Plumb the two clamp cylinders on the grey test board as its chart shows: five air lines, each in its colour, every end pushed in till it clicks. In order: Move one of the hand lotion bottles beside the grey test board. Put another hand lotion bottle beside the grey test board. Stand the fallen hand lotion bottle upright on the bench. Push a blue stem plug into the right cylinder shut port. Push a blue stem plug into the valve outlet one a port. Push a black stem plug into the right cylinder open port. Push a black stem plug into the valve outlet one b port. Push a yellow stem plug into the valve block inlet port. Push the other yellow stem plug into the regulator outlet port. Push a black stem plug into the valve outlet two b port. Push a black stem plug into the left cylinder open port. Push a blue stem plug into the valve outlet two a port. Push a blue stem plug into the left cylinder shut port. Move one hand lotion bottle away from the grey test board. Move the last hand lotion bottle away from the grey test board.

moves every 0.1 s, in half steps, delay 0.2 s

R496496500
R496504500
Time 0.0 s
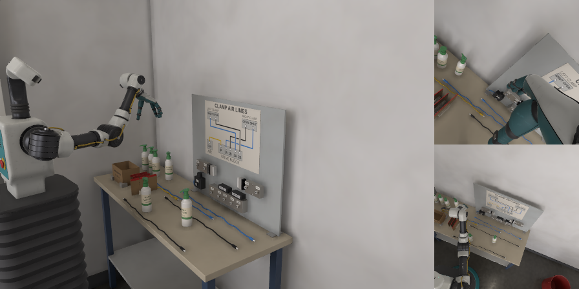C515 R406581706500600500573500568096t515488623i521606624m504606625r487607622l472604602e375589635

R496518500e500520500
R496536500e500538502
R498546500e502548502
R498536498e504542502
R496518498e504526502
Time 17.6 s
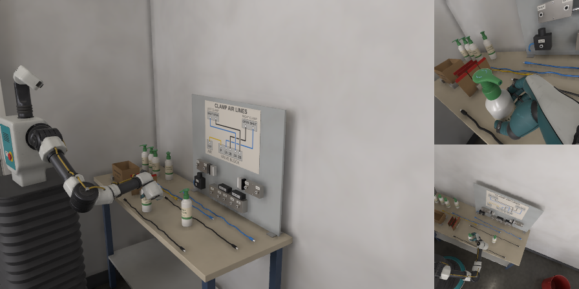C515 R406678673437558552563500577043t515517625i520575625m503575626r487570622l472588610e363638576

R496456500
R498464500
hold
hold
R498496502
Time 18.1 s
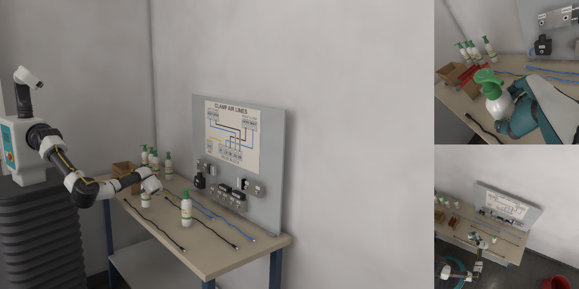C515 R406671673437558552563500577043t515517624i521575625m504575626r487570622l472588610e366632572

hold
R501490508500502502500
R504480522498506506500
R509482543495510510500
R515498567489516515500
R521510587487524515500
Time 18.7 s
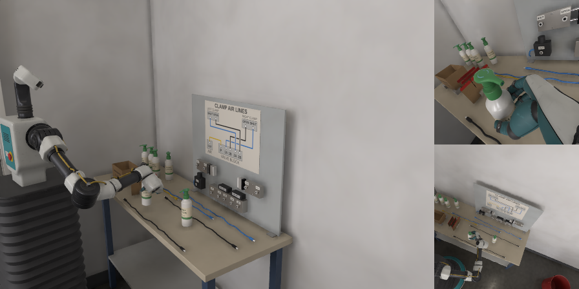C515 R407669677436556553566504575043t515517624i521575625m504575626r487570622l472588610e365636576

R526510598487530513500
R530504602491532511500
R532500602494532506500
R532494602498534502500
R532488602498534498500
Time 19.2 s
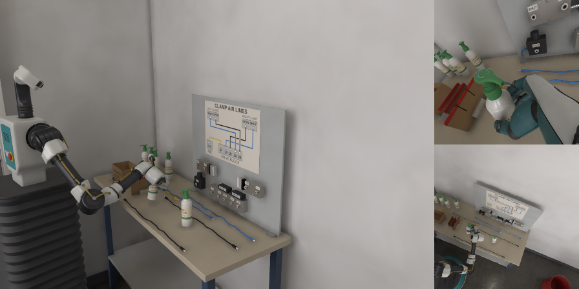C515 R415672701444554563580518557043t515517624i521575625m504575626r487570622l472588610e360657606

R534486600500534494500
R538488599500536494500
R540494595500536494500
R540496595500534494500
R536500600499532492500
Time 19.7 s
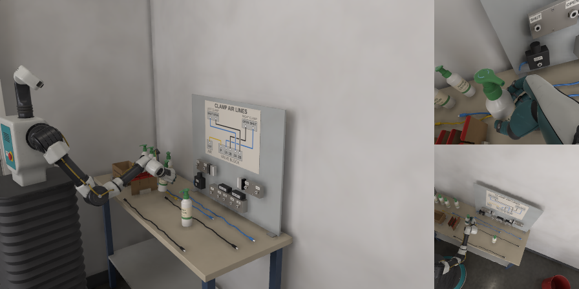C515 R425670727465555576594517531043t515517624i521575625m504575626r487570622l472588610e353660638

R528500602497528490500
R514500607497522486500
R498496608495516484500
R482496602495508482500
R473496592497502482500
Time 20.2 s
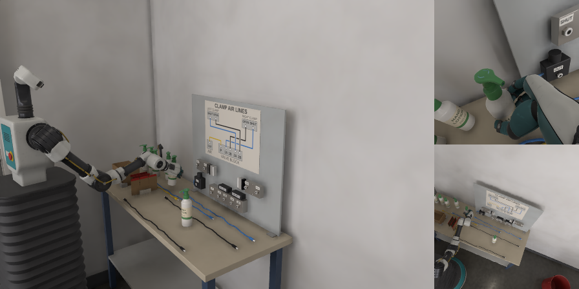C515 R432672753486559579599509510043t515517624i521575625m504575626r487570622l472588610e349650664

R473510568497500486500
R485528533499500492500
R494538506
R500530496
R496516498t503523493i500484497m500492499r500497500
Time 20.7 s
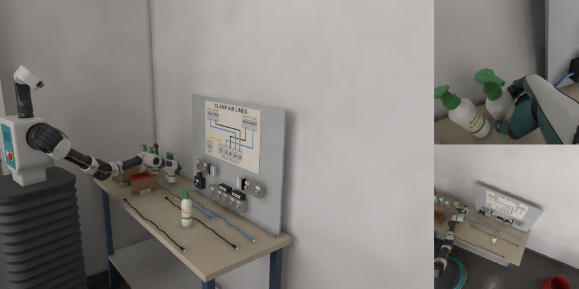C515 R428676768492562578600500509025t515529622i521569624m505569624r488567621l472588610e347643674

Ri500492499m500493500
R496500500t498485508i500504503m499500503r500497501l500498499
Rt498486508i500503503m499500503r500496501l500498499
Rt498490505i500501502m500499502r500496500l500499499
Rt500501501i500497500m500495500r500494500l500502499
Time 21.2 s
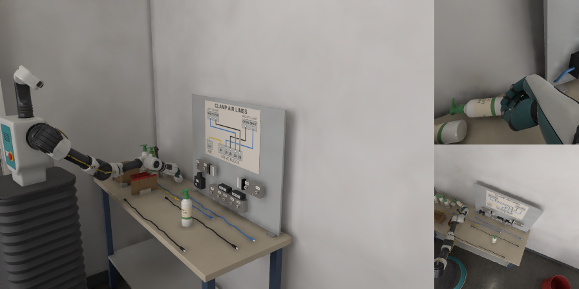C515 R428679768492562578600500509009t515537623i521560625m504562625r488563622l473584611e347643674

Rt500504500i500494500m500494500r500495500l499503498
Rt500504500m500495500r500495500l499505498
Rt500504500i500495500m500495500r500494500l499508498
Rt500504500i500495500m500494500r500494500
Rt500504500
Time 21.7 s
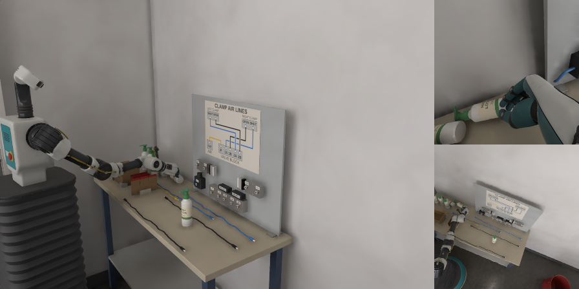C515 R428679768492562578600500509000t515539624i521554626m504555626r488555622l472584611e347643674

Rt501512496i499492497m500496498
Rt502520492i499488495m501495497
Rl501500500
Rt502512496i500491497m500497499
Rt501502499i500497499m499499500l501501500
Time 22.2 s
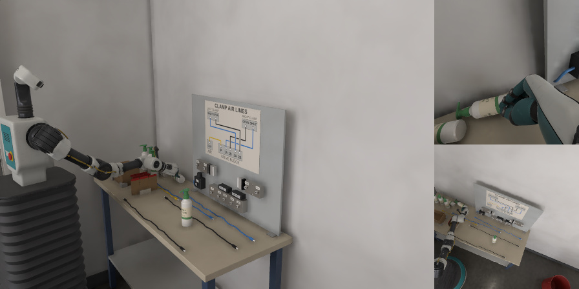C515 R428679768492562578600500509000t515544624i521552626m505550625r488551622l472590609e347643674

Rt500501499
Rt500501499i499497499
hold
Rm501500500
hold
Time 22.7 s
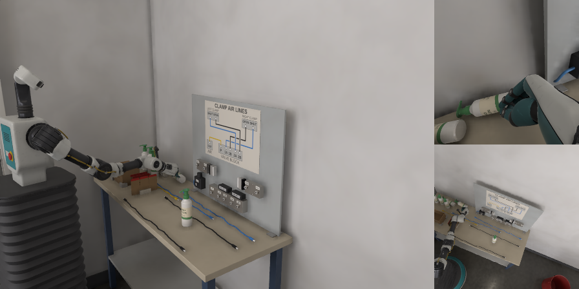C515 R428679767492562578600500509000t515542624i521552626m503549625r488550622l472590609e347643674

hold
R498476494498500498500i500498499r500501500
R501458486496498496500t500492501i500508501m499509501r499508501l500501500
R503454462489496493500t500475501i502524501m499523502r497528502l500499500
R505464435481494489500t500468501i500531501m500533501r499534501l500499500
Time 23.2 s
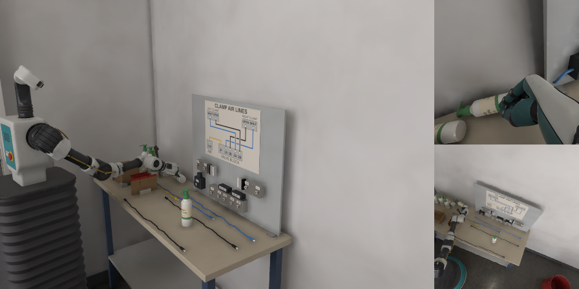C515 R428675766493563578600499510000t515541624i522553626m504552625r488552622l472590609e346644673

R507470413477494484500t500474499i499522499m500523499r499524499
R511470405476494480500i499513498m500514498r501509498
R515468405478498478500i499505498m500506499r501504498
R517462408482504475500
R517456408484508475500r501502500
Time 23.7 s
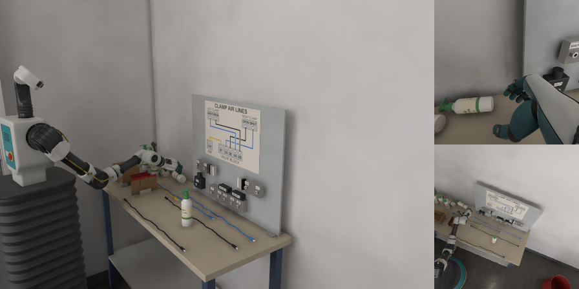C515 R431668745500576565598487515063t515508624i521585625m504585625r487585622l472589609e344653663

R515454411484510475500
R513452411484512475500
R511454409484512475500
R511456409484512477500
R509460413484512479500
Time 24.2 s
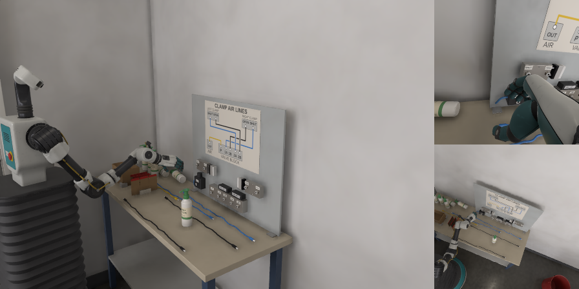C515 R436658722522582553594468509064t515507624i521586625m504586625r488587622l472589609e342660653

R508468425485510483500
R507476441487508487500
R505484465
R499492488498502496500
hold
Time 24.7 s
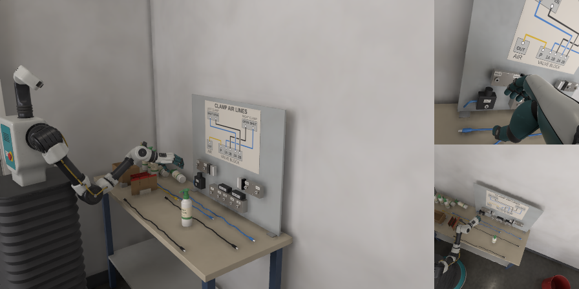C515 R440651705537583542590457506064t515507624i521586625m504586625r488587622l472589609e343663643

R496498502
hold
B502501504
B506505516
R498496502 B512511533
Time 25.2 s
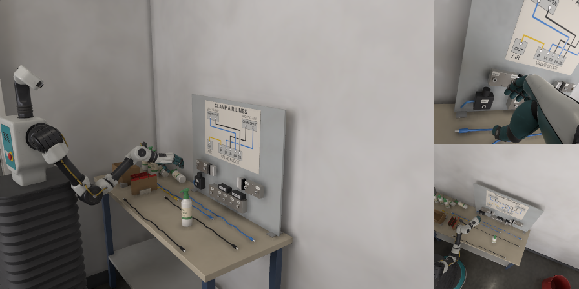C515 R439651705537583542590456506064t515507624i521586625m504586625r488587622l472589609e343664644

B517517549
B522522562
B524524568
B524524569
B522522564
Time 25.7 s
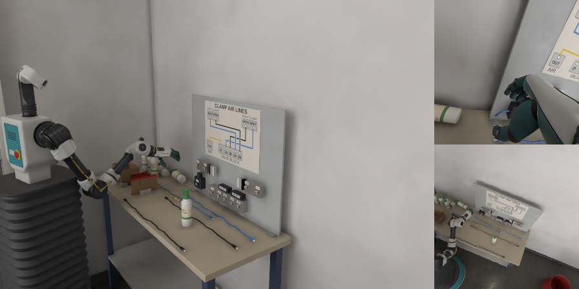C515 R426651747529583548587456523064t515507624i521586625m504586625r488587622l472589609e342663669

B519519554
B514514540
R498494494500500500500 B508507522
hold
R502496494
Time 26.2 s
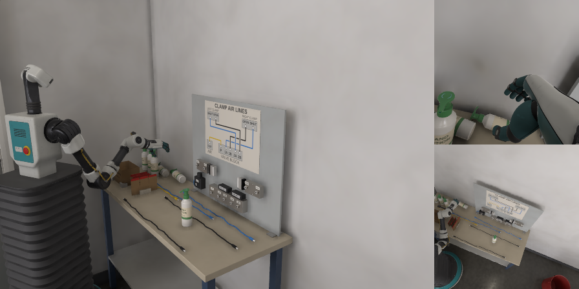C515 R407651783521583552582456537064t515507624i521586625m504586625r488587622l472589609e338664691

hold
hold
hold
hold
hold
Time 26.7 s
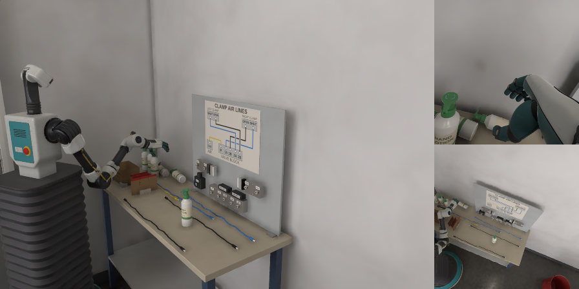C515 R407651782520583552582456537064t515507624i521586625m504586625r488587622l472589609e338663692

hold
hold
R514514505492500501500
R531534514482502501500
R550554522474504502500
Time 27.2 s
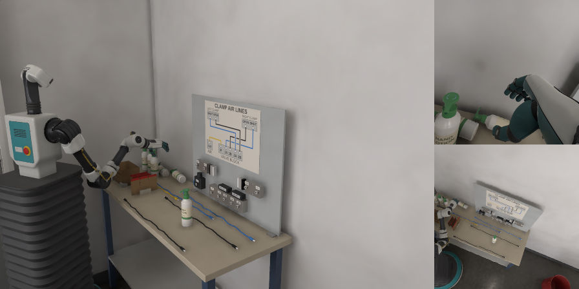C515 R408652783520584551582457538064t515507624i521586625m504586625r488587622l472589609e339663692

R558564526472504504500
R566570527471504508500
R566570527473506510500
R556566522479504508500
R541562513486502501500
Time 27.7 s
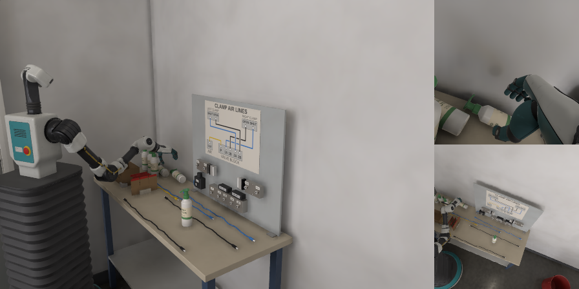C515 R424670788516594528586472544064t515507624i521586625m504586625r488587622l472589609e349654702

R525550506494500498500
R512536503
R504516502
hold
hold
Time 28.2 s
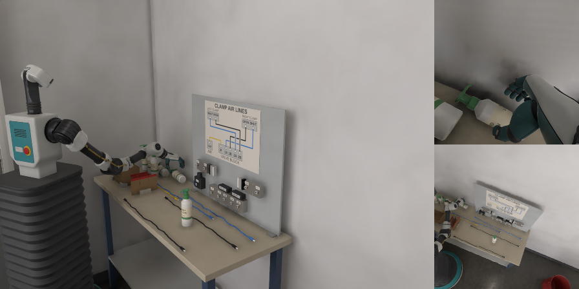C515 R431682790515596522586476545064t515507624i521586625m504586625r488587622l472589609e352649706

hold
hold
hold
R496496498
hold
R496494498
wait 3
R502514500
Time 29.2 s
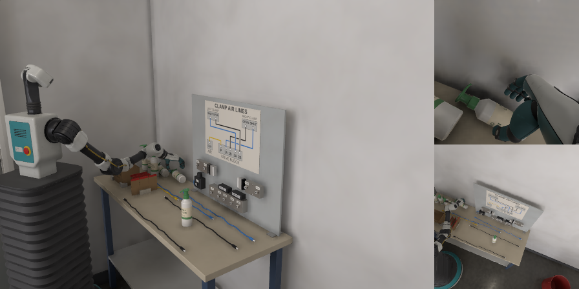C515 R430682790516596522586476545064t515507624i521586625m504586625r488587622l472589609e352649706

R506534502
R510548503498500500500
R510548503
R508538503
R504524502
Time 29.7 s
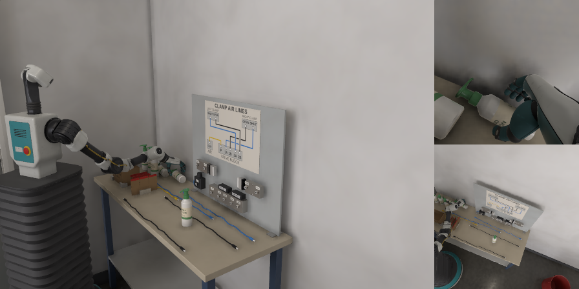C515 R432691791515597521586476545064t515507624i521586625m504586625r488587622l472589609e353647707

R500508500
hold
hold
Rt500507500i500494500m500495500r500495500l500494500
hold
Ri500494500m500495500r500495500l500495500
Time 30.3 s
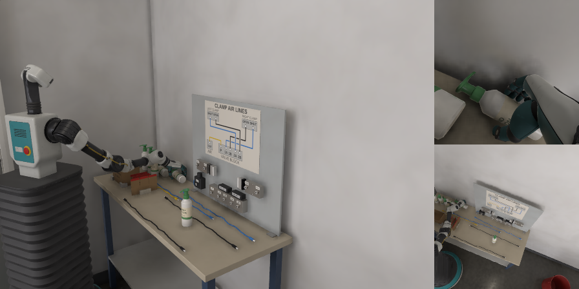C515 R433694791515596521586476545064t515507624i521586625m504586625r488587622l472588609e353646708

Rt500504500i500495500m500495500r500495500l500495500
Rt500504500i500495500m500495500r500495500l500495500
Rt500499500i500495500m500495500r500495500l500495500
Ri500501500m500495500r500495500l500495500
Rm500495500r500495500l500495500
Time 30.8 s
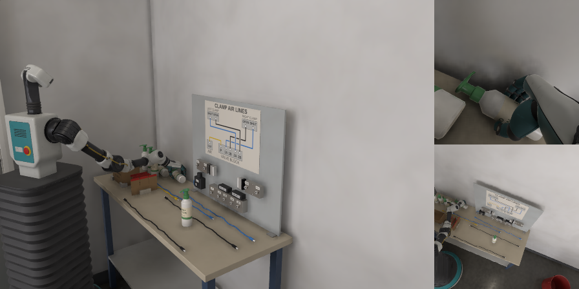C515 R433694791515596521586476545048t515514624i521577625m504577625r488578622l472578609e353646708

Rm500495500r500495500l500495500
Rt501508500i500496500m500499500r500499500l500498500
Rt501521498i500489499m500497499r500498499
Rt502532493i500484497m500494497r500496499
Rt502532492i500485497m500492497l501498500
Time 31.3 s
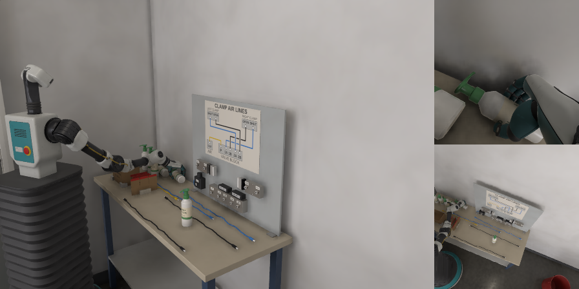C515 R433694791516596521586476545046t515513624i521575625m504574626r488574622l472572609e353646708

Rt502533491i500483496m501489497l501497500
hold
R496486498
R494478494t500532491
R491464491
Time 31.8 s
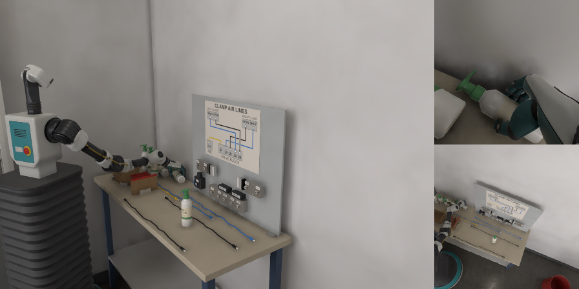C515 R433694791515597521586476545043t516516624i521574625m504573625r487573622l473572609e353646708

R491454485
R490450481
R492460481
R495476488
hold
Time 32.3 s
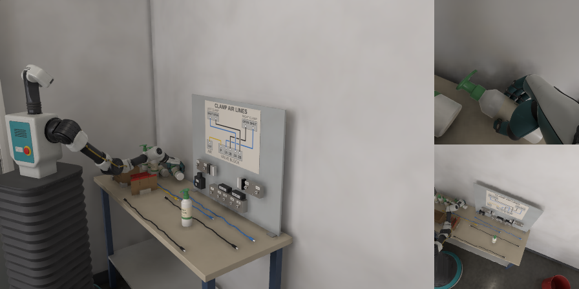C515 R432686788516596522586476545043t517516624i521574625m504573625r487573622l473571609e352650704

hold
Rt498533491r501495499
hold
R499490490502500500500
R504484478506500502500
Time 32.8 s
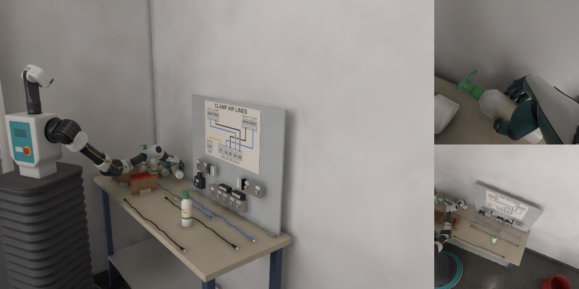C515 R432685788515596521586476545043t516516624i521574625m504573625r488573622l473572609e353651704

R511476461512500505500
R516466447519496507500
R513456433525492508500
R506448425529486508500
R494444428529480508500
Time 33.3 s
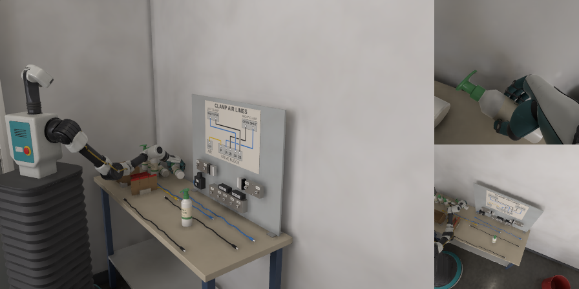C515 R434680780512594531586475544043t516516624i521574625m504573625r488573622l473572609e357656690

R483444437527476506500
R470446454525474510500
R461450469521472514500
R461450483518472519500
R465452493512474523500
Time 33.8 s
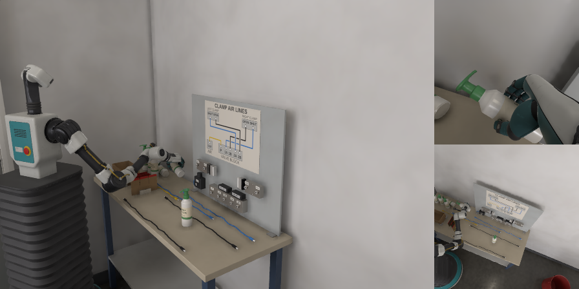C515 R431668765497585553580470553043t516516624i521574625m504573625r488573622l473572609e369655661

R470450500510474527500t498533491m500490497
R470446502508474529500
R468440500508476527500
R466438497508476527500
R461434495510474527500
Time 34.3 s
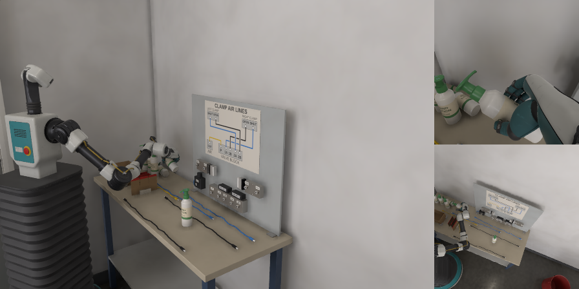C515 R422656764467575557571480567043t515515624i521574625m504573625r488573622l472572609e380644652

R457428493510474527500
R455424489510474525500
R453422486510474523500
R457428485510476521500
R463434487508480519500
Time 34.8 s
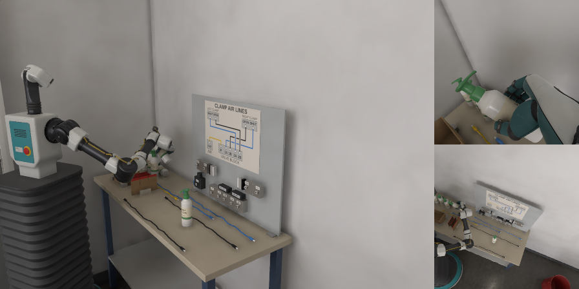C515 R410640763440560552558489580043t515515624i521574625m504573625r488573622l472572609e388631647

R473452490505486514500
R488474495
R496490498
hold
hold
